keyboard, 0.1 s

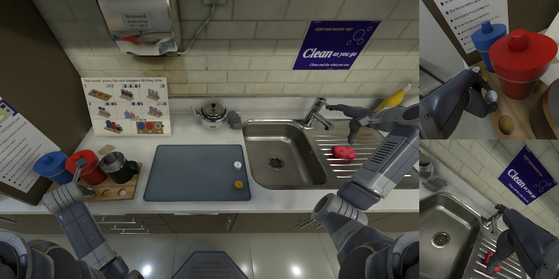R 483 427 428, 0 98 21, -1 -21 98, 96, tips -12 -11 117, 26 138 102, 4 140 113, -16 134 108, -36 121 88. L -489 608 256, 3 94 34, 99 0 -10, 17, tips 15 -24 124, 15 -67 125, 7 -45 63, -10 -42 56, -22 -42 51. Base. Head 0 49. Camera 651, 0 75 66, 100 0 0

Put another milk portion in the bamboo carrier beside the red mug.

L> a1 f1 x15
